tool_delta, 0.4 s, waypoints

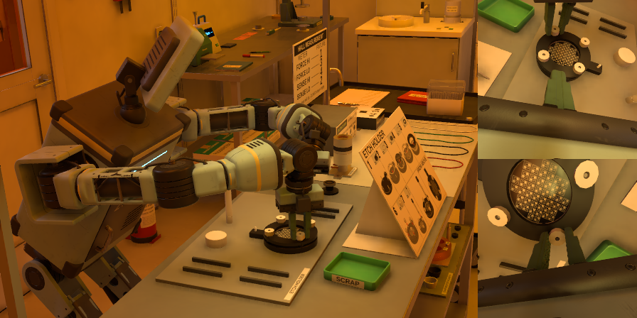R 117 773 1564, 0 100 -1, 98 0 19, 23. L 143 725 1722, -22 57 -79, -96 0 27, 0. Base. Camera 832, -2 34 94, 100 5 0

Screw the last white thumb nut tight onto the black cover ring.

R500501501500500610494 L500500500 B500500500
